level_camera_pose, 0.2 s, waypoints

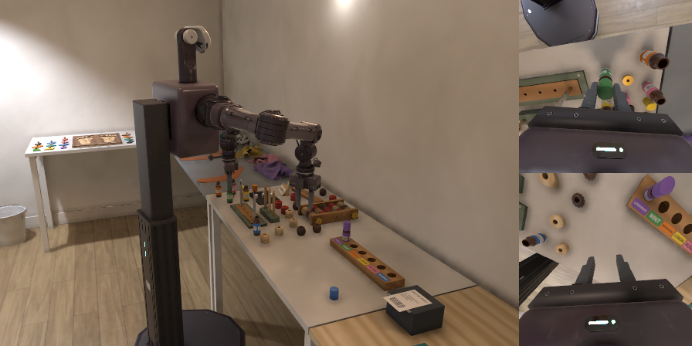R 170 619 1570, 0 100 0, 85 0 -53, 40. L -151 712 2085, 0 100 0, -13 0 99, 28. Base. Camera 809, 0 30 95, 100 0 0
R543655643500600500585500447040 L462678771500600500487500599028 B500500500

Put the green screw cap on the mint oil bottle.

L462679771499600500538500592000
